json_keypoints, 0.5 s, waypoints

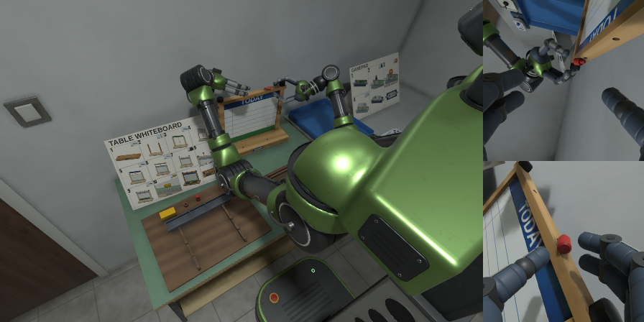R 712 -173 304, 64 77 -2, 47 -38 80, 26, tips 0 -22 145, 12 22 146, -12 21 146. L 709 19 371, -5 -89 -45, 99 1 -14, 73, tips 0 45 146, 12 -44 147, -12 -45 147. Base. Camera -41 460 874, 58 -35 -73, -51 -86 1
{"right": {"points": [635.0, -265.5, 306.4, 701.0, -164.6, 286.0, 722.7, -181.9, 322.8], "thumb": [0.0, -21.5, 144.8], "index": [11.5, 21.9, 146.4], "middle": [-11.5, 21.5, 146.3]}, "left": {"points": [715.8, 125.4, 425.2, 755.4, 19.1, 364.4, 663.4, 18.2, 377.1], "thumb": [0.0, 45.5, 145.7], "index": [11.5, -44.4, 146.6], "middle": [-11.5, -44.6, 147.0]}, "base": [0.0, 0.0, 0.000]}

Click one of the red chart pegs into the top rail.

{"right": {"points": [650.7, -250.9, 303.8, 714.9, -149.1, 282.8, 737.0, -165.9, 319.9], "thumb": [0.0, -22.6, 145.2], "index": [11.5, 21.6, 146.4], "middle": [-11.5, 21.2, 147.4]}, "left": {"points": [715.2, 125.4, 426.0, 756.0, 19.9, 364.3, 663.2, 18.0, 377.4], "thumb": [0.0, 46.1, 145.6], "index": [11.5, -44.8, 146.6], "middle": [-11.5, -45.0, 147.0]}, "base": [0.0, -0.6, 0.000]}
